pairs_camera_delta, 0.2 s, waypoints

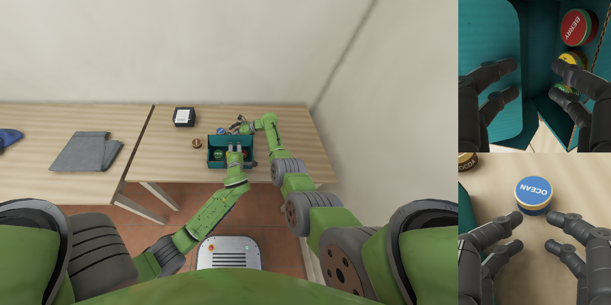R 14 -117 912, -71 12 69, 38 -77 52, 24, tips 19 -20 147, 18 20 146, -18 20 146, -18 -22 147. L 25 -7 734, 0 -44 90, 0 90 44, 36, tips 19 26 146, 18 -26 146, -18 -26 146, -18 25 147. Base. Head 0 56. Camera 732, 0 -56 -83

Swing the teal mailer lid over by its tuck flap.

R: position x=+0 y=+0 z=+0 rotation rx=+0.1 ry=+0.1 rz=+0.1 grip=-1 middle middle_x=+0 middle_y=+0 middle_z=+0 ring ring_x=+0 ring_y=+0 ring_z=+0 | L: position x=+0 y=+0 z=-4 rotation rx=-2.6 ry=+0.0 rz=+0.0 grip=-1 thumb thumb_x=+0 thumb_y=+1 thumb_z=+0 index index_x=+0 index_y=+1 index_z=+0 middle middle_x=+0 middle_y=+2 middle_z=+1 ring ring_x=+0 ring_y=+0 ring_z=+0
